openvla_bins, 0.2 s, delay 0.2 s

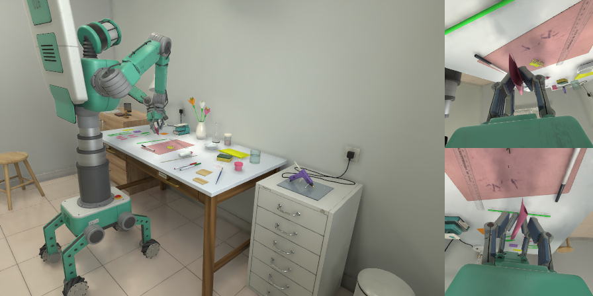R -425 -131 1727, -21 82 53, -85 12 -51, 37. L -439 -108 1751, 26 94 -22, 85 -12 51, 3. Base. Camera 1170, 5 -95 -30

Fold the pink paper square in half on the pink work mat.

128 128 128 128 128 128 31 128 128 128 128 128 128 11 128 128 128
